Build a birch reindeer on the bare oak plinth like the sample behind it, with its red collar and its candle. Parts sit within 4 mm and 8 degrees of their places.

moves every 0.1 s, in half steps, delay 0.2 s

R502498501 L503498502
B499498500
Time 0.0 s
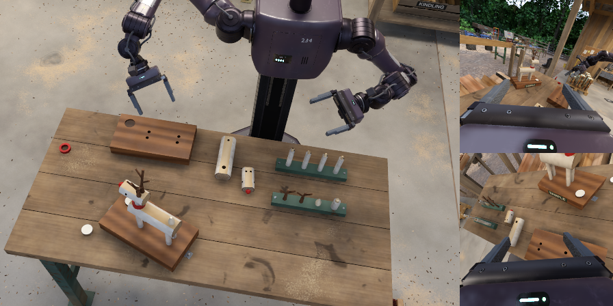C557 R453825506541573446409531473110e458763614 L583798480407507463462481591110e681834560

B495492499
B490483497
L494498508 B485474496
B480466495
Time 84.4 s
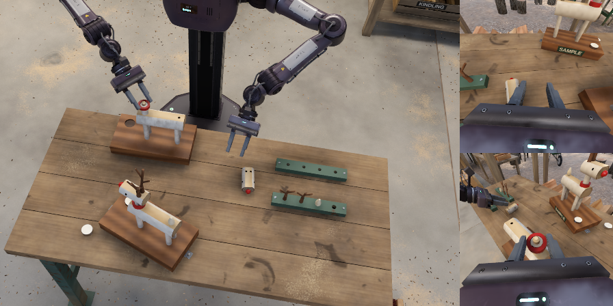C557 R441832512555555438425500434040e357786616 L520858482471558424406500535041e603788572

R500530503
R500520503
R500508503
hold
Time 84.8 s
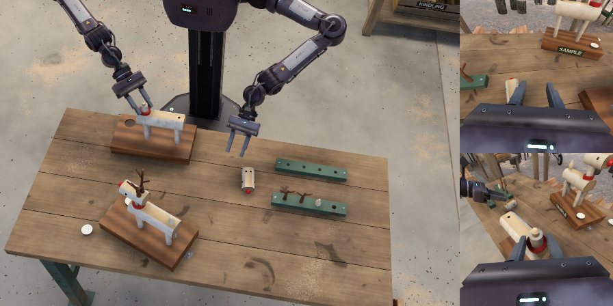C557 R441838512555555438425500434040e357788616 L520858482471558424406500535041e603788572

hold
R499498502500500500517
hold
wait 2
R502500501
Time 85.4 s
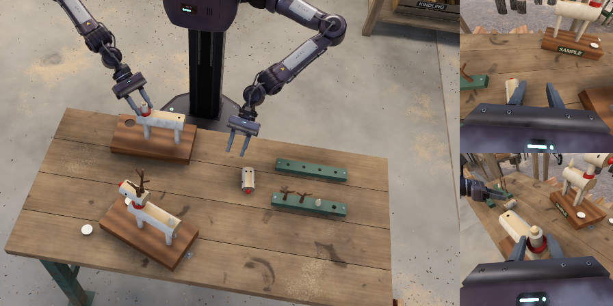C557 R441839512555555438425500434040e357789615 L520858482471558424406500535041e603788572

hold
hold
R500498503
hold
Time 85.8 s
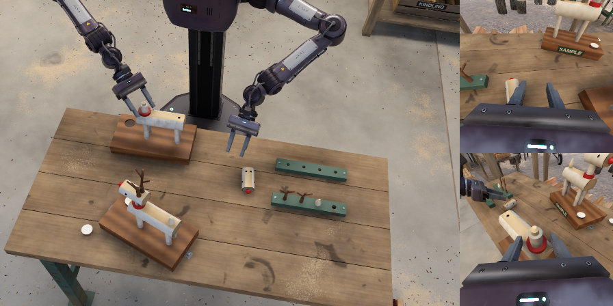C557 R441839512555555438425500434057e357789615 L520858482471558424406500535041e603788572

hold
R492488514 L510502497500494500535
R480478525500502500500 L522508491497486500500
R467468533500504500500 L534512486497478500500
R460460535500508500500 L543518480497472500500
R460462525500516500500 L545520477497470500500
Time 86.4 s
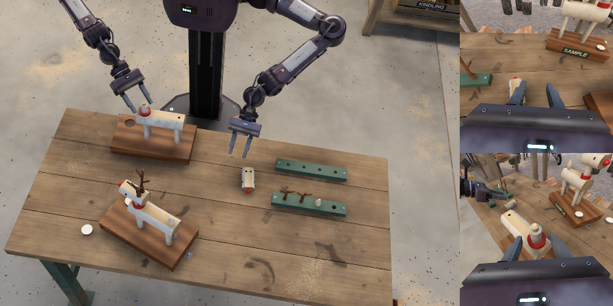C557 R438836516555555437424500435057e356788619 L523859481477557421404500528041e603788572

R463468509500526500500 L543526480497470500500
R466484499502530501500 L533540483497478500500
R465502493502532501500 L523554490497486500500
R466528492502534501500 L512548497498492499500
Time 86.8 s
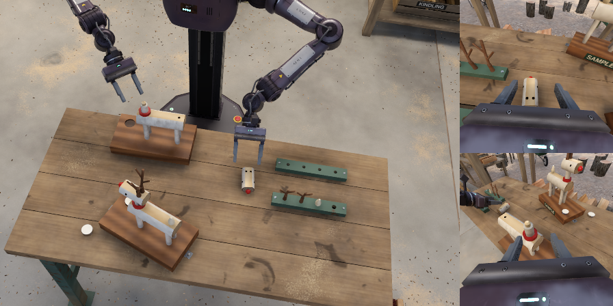C557 R429829519544555429415500447057e355785630 L533865476494555417400500507076e601791569

R468554493502536501500 L504532501e485510486
R468574493500536500500 L500514503e490502490
R466586494500534500500 L500504503e495498494
R470582497500528500500
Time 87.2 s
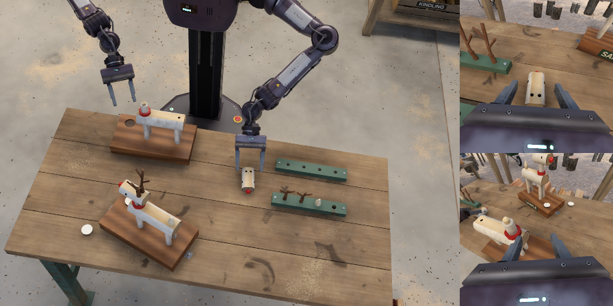C557 R422837517524557421404500471057e355785630 L535874475499555416400501502076e598795566

R477570497502522501500
R486550499502516501500
R490532500500510500500
R494514501
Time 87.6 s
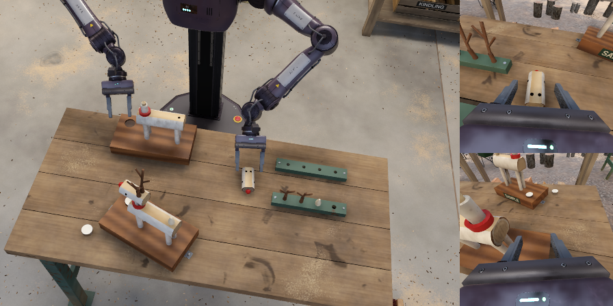C557 R416854516508557419400500490057e356790625 L535874475499555416400501502076e597794565

R499502502500502500500
hold
hold
L501512496499500502500
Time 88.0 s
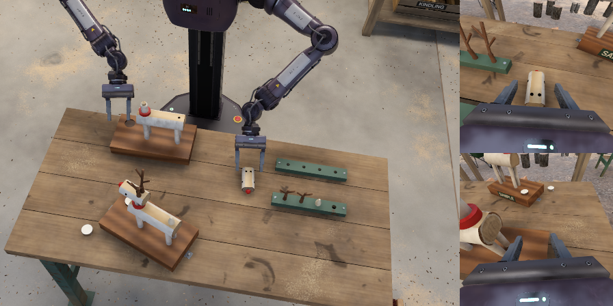C557 R415857515505557418400500494057e356792623 L535874475498555416400500502076e597794565

L501524488
R500500503 L501536483
L499540482
L498534486
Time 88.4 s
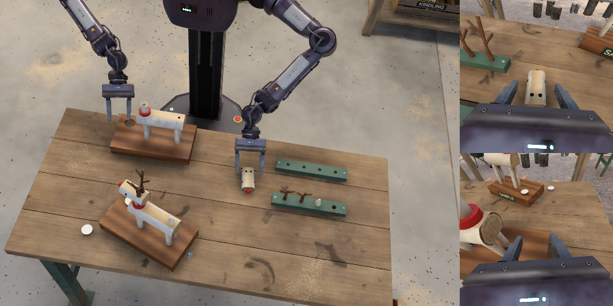C557 R415857515505557418400500494057e356792623 L535878473498554416400500502076e596795564

L500522490
hold
L502500501
hold
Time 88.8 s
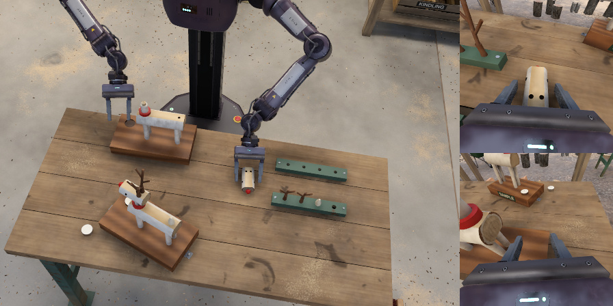C557 R415858515505557418400500494057e356792623 L535885469498555416400500502076e592799561

L502498501500498500460
hold
hold
hold
hold
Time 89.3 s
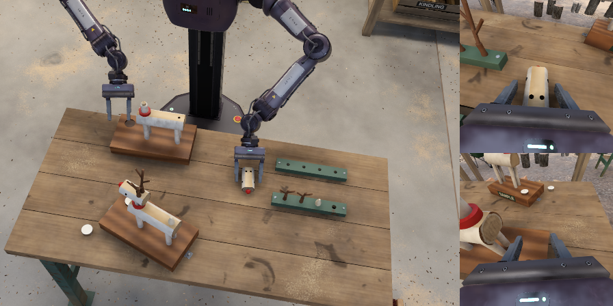C557 R415858515505557418400500494057e356792623 L535885469499555416400500501076e592799561

hold
hold
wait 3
L500480503
L496460502499502502500
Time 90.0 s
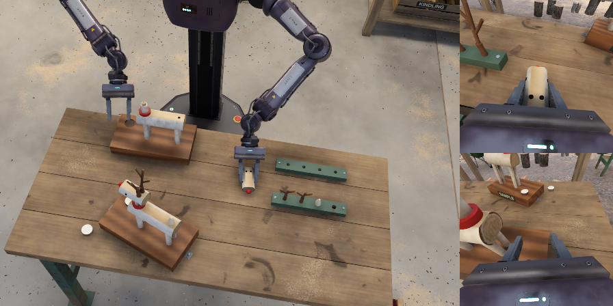C557 R415857515505557418400500494057e356792623 L535885469499555416400500501045e592799561

L482440501499510502500
L462432504500518500500
L442436503500526500500
L426444504500532500500
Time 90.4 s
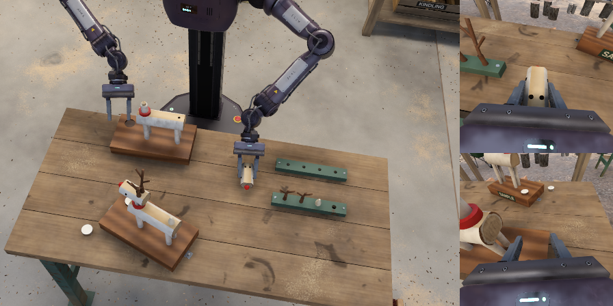C557 R415857515505557418400500494057e356792623 L532875469494554416400499506045e594796563

L418452508500536500500e488480486
L419452511500538500500e488480486
L421452515500538500500e490480487
L424452517499536502500e490480487
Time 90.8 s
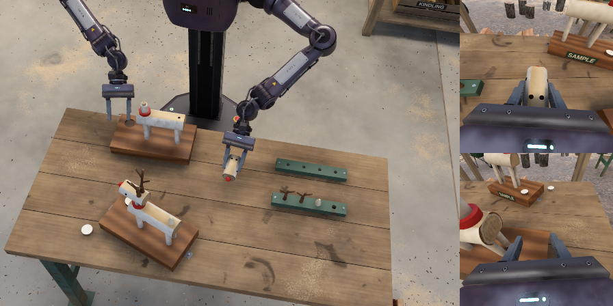C557 R415857515505557418400500494057e356792623 L516864470474554420405500531045e595791562

Re500496493 L424452520499536502500
L426452524500538500500
L428452528500538500500
L430452529500536500500
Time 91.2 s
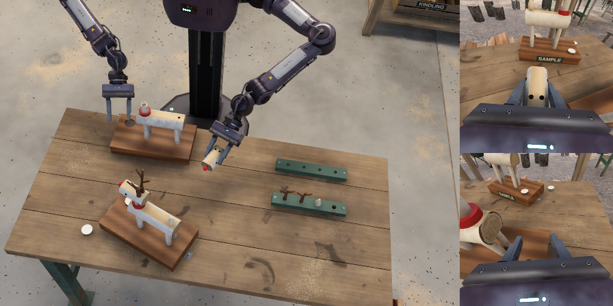C557 R415858516505558418400500494057e356791623 L501855473455554429415499553045e593787560

L430452532500536500500
L432454536500536500500
L434452537499536502500
L435452541500538500500
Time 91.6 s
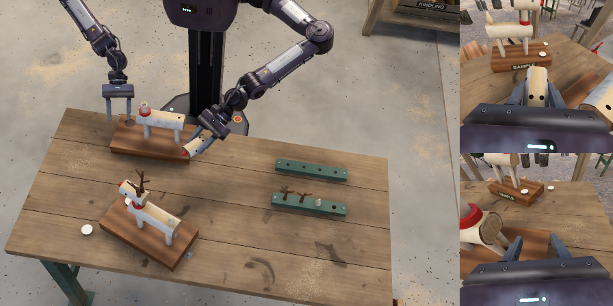C557 R415858515505557418400500494057e356791623 L482843480435554447436500577045e590783557

L439450544500538500500
L441454548500536500500
L441454550499536502500
L441452553499536502500e462474481
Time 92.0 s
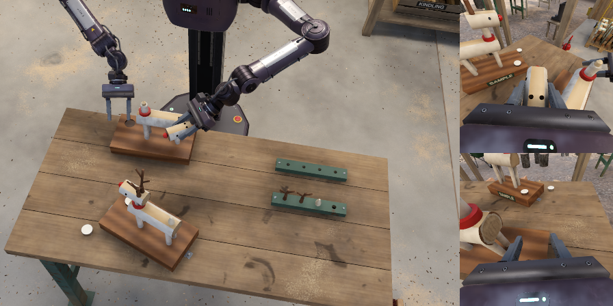C557 R415858515505557418400500494057e356791623 L468833489423554467461500592045e585779553

L443452557500538500500
L446452560500538500500
L447454563500536500500
L444460563500534500500
